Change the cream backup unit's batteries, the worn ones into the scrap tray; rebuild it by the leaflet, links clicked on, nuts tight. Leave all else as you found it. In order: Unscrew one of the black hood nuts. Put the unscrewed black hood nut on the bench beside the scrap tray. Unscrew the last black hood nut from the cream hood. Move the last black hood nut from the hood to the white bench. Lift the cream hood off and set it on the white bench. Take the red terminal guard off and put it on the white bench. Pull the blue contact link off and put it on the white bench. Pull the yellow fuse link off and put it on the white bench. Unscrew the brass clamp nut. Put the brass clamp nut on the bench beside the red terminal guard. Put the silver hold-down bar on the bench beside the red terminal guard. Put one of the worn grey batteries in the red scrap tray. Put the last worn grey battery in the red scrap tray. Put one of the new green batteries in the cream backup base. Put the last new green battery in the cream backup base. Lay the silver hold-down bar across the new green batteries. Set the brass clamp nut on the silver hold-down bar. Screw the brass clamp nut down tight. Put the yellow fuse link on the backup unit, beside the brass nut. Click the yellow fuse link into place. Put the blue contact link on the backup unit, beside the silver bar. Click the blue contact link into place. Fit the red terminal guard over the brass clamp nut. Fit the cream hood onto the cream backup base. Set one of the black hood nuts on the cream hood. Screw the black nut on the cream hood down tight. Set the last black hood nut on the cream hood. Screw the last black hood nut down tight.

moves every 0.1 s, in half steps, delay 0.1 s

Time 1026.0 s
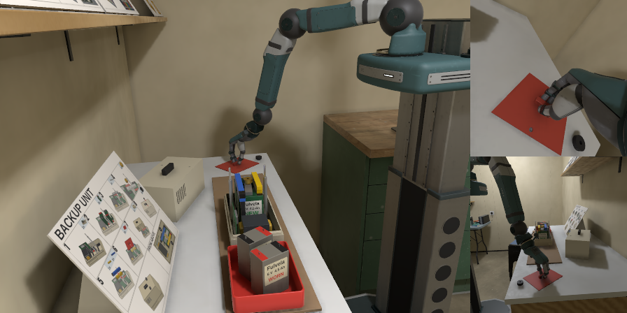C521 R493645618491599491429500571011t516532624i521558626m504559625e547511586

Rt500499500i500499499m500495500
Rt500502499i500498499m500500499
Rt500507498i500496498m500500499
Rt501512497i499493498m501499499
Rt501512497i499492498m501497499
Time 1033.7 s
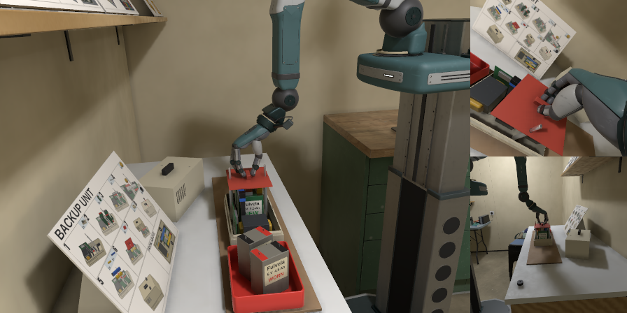C521 R503609501498599486400496492013t516530624i522558626m505559625e542471517

Rt499498500i500507500
Ri499501500
hold
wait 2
R500482500
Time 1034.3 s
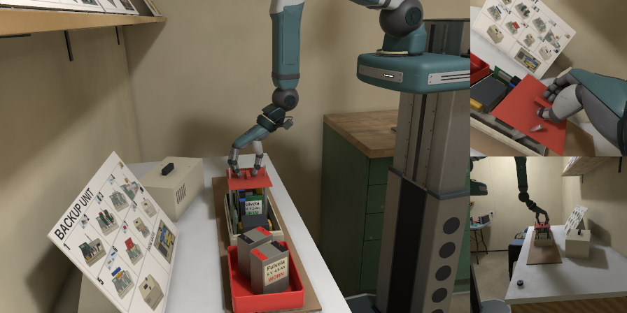C521 R503609501498599486400496492027t515526625i521568625m505567625e542471517

R498462502t500498500i500502500m500503500
R490442506500502500500
R476434515500504500500
R449448531500510500500
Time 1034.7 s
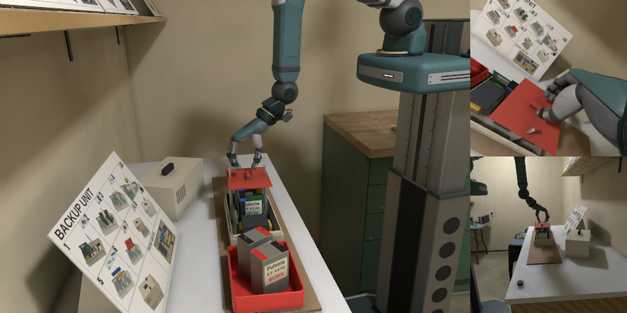C521 R502603502497599486400496493030t515525625i521569625m505569625e545465519

R423472546500514498500
R405496556500518498500
R401510560498518498500
R403520560500516500500
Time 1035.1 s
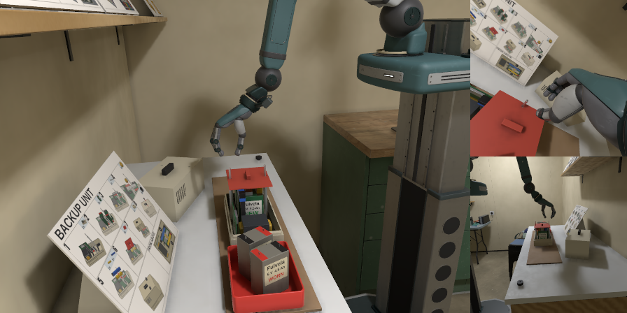C521 R488596510497599486400497502031t515524625i521570626m505570625e546461525

R403522560500514500500
R403526560500514500500
R403526562498514500500
R405526560500514500500
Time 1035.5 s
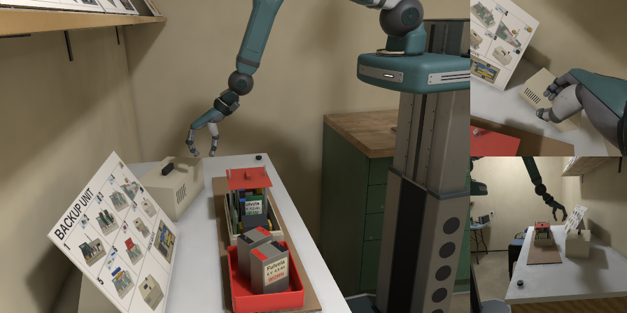C521 R468600521497599486401499512031t515524625i521570626m505570625e540471531

R407524560500512500500
R409524558500510500500
R415522554500510500500
R435518541500508502500
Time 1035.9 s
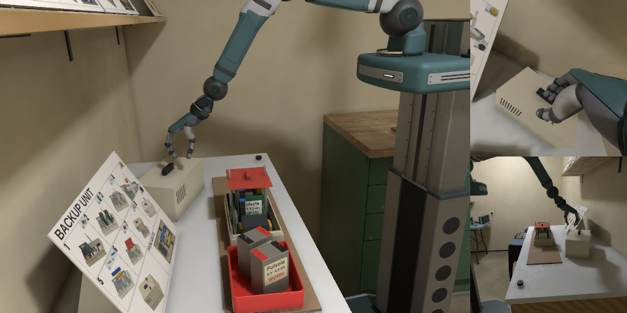C521 R449605533497599485402500521031t515524625i521570626m505570625e534485537

R459512529500506502500
R480506514
hold
R498500500500500502500
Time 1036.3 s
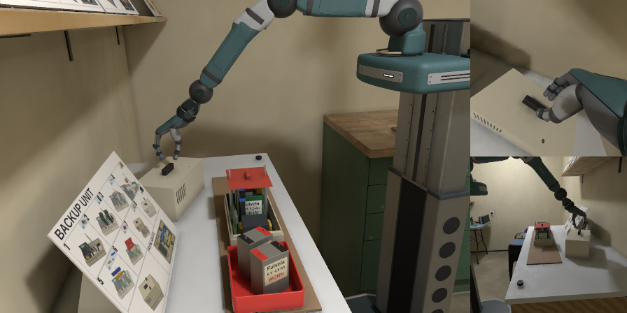C521 R439608539496599485403500525031t515524625i521570626m505570625e532494540

R500500500
hold
hold
hold
R500510502
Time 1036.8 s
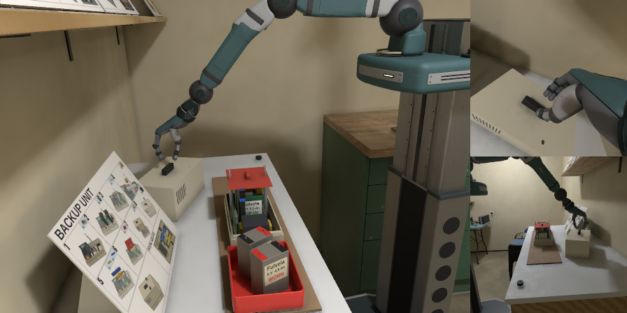C521 R439608539496599485403499525031t515524625i521570626m505570625e532494540

R500520502
R502532502
R502536500
R500532500
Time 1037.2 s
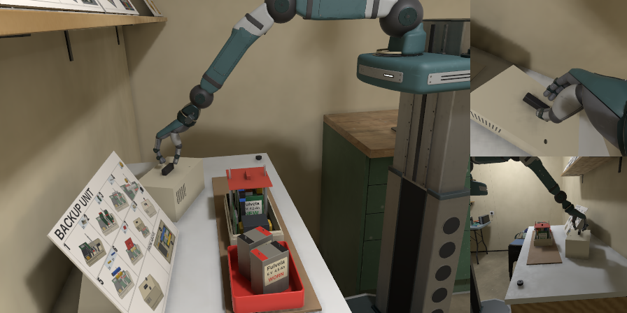C521 R439613539496599485403499525031t515524625i521570626m505570625e532497540

R500524500
R500512500
hold
hold
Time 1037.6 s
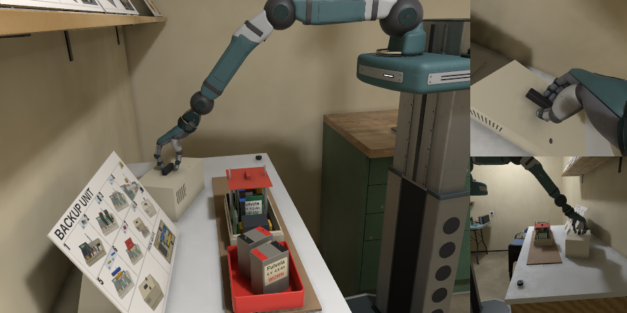C521 R439617539496599485403499525031t515524625i521570626m505570625e531502540

R500500500t500506500i500495500m500495500
hold
Rt500506500i500494500m500495500
Rt500505500i500494500m500495500
Rt500504500i500494500m500495500
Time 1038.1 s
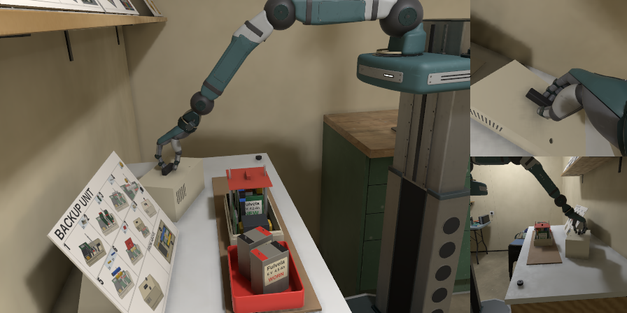C521 R439617539496599485403499525021t515529625i521565626m505565625e531502540

Rt500505500i500494500m500495500
Rt500505500i500499500m500494500
Rt500504498i500496498m500499499
Rt501511496i500491497m500497498
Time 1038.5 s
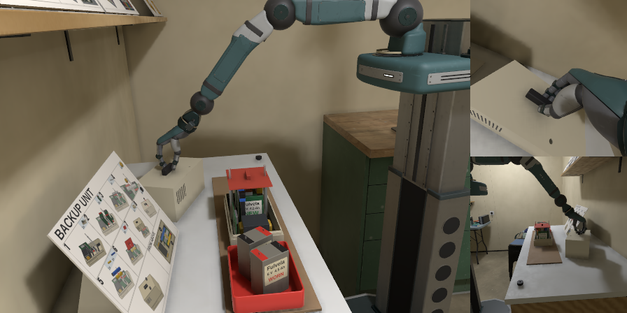C521 R439617539495599485403499525013t516533625i521561626m505561626e531502540

Rt501518493i499486495m500494496
Rt501519493i499486495
Rm500494497
Rt502519493
Ri499486495m500494498
hold
R500496502
R500480502
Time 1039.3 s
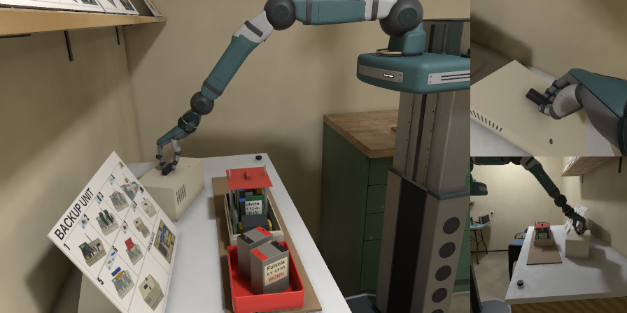C521 R439617539495599485403499525011t515534624i521560626m504560625e531502540

R500456500
R502422498
R508396494
R516382488
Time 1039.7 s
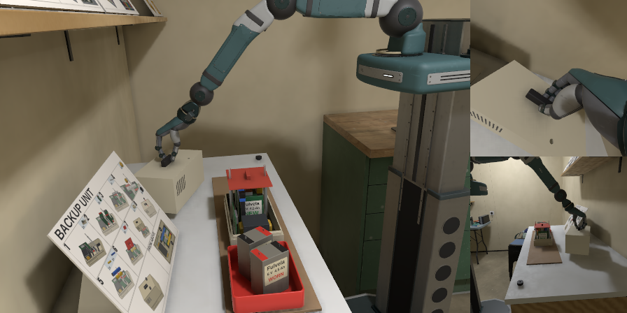C521 R439607539495599485403499525011t515534624i521560626m504560625e532495540

R526380481500498498500
R537386471500496498500
R549394461500494498500
R563408451500492498500
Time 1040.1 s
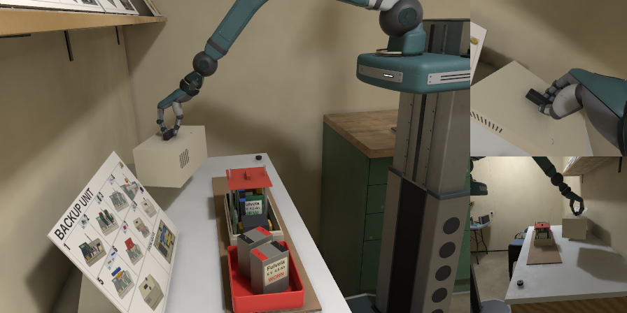C521 R445584535496599485403499523011t515534624i521560626m504560625e539474539

R573420444500490498500
R583438436500488500500
R589452430500488500500
R592466426498486498500
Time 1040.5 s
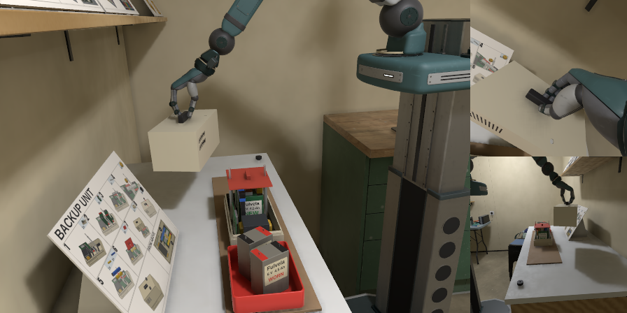C521 R460569524496599484401499516011t515534624i521560626m504560625e550455534

R594476424498486498500
R596484424500484498500
R598486424500482498500
R598486424500482498500
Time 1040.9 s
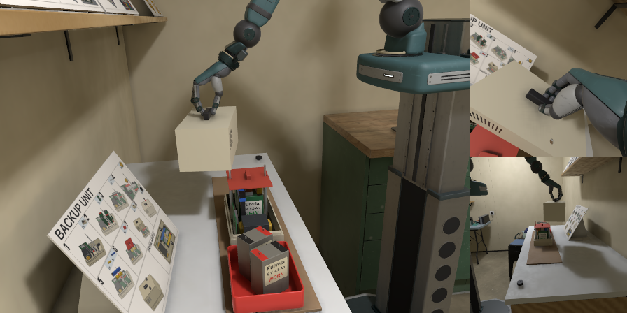C521 R479565509498599484400499506011t515534624i521560626m504560625e561444529

R596490424498482498500
R592500426498482498500
R583512432498482498500
R557526453500486498500
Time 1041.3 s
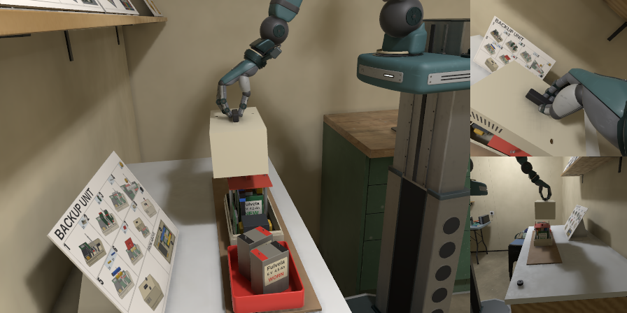C521 R498564495501599483400500493011t515534624i521560626m504560625e570438524

R527532473
R508522490
hold
R502498498
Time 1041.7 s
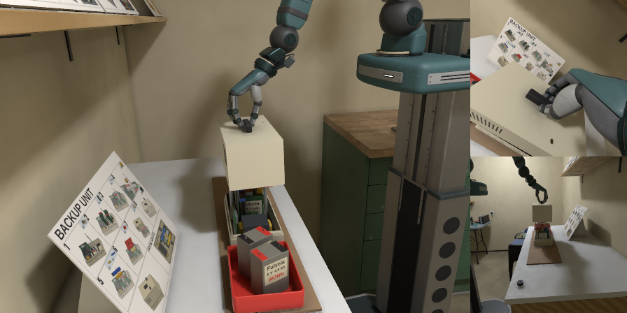C521 R503569491502599483401500489011t515534624i521560626m504560625e569440520

hold
hold
hold
hold
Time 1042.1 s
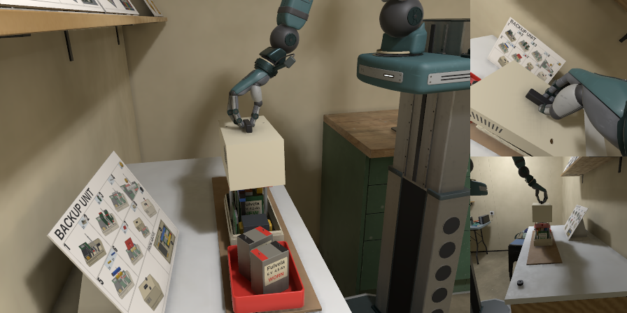C521 R504569491502599483401500489011t515534624i521560626m504560625e569440520

hold
R504510500498500504500
R506526502496502506500
R504540502
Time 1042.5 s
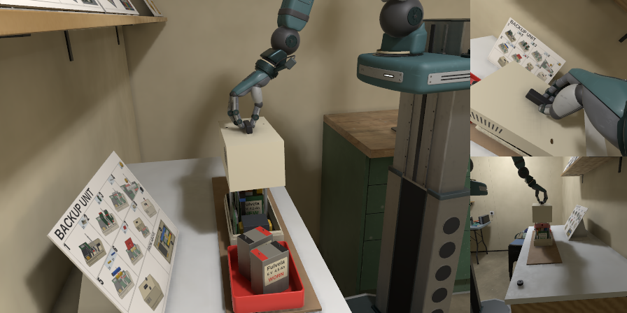C521 R504571490501598483401499489011t515534624i521560626m504560625e569440520

R502546502498500502500
R500548500
R500548500
R500548500
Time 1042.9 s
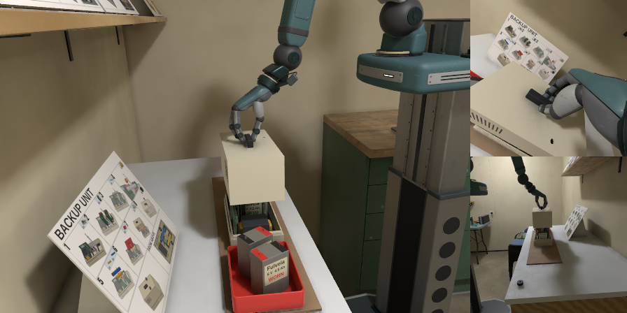C521 R504581491499598482401497489011t515534624i521560626m504560625e562446517

R500548502
R500548502
R500546502
R500542500
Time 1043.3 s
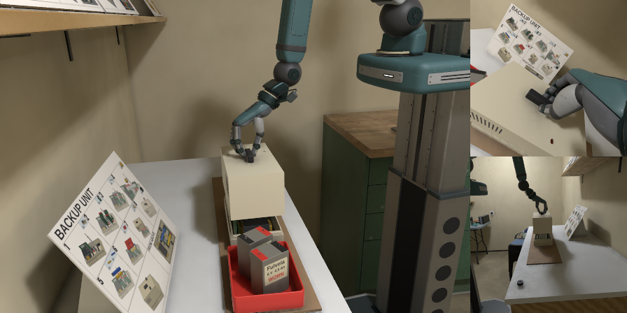C521 R504591491499598482401497489011t515534624i521560626m504560625e554454515

R502534500
R502518502
R500504502
hold
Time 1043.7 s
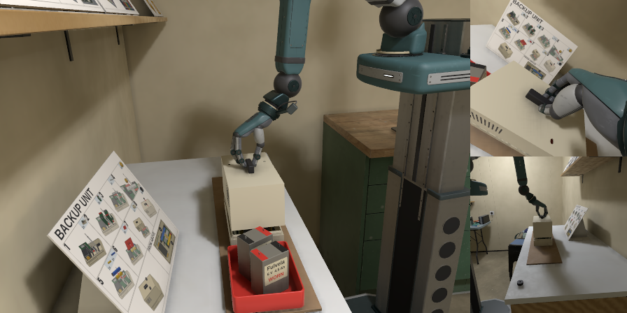C521 R504598491499598482401497489011t515534624i521560626m504560625e550461513

R502498500500500500500
hold
hold
R500496502
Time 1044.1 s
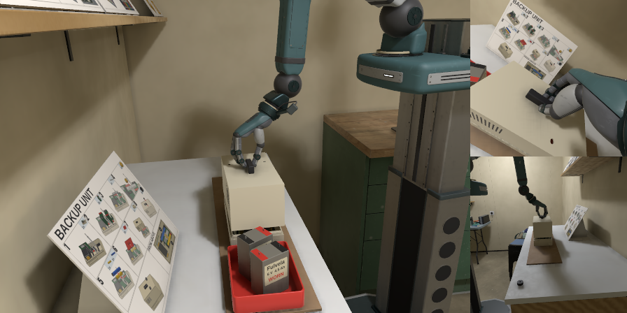C521 R504598490499598481401497489011t515534624i521560626m504560625e550461513

hold
hold
hold
R500500500
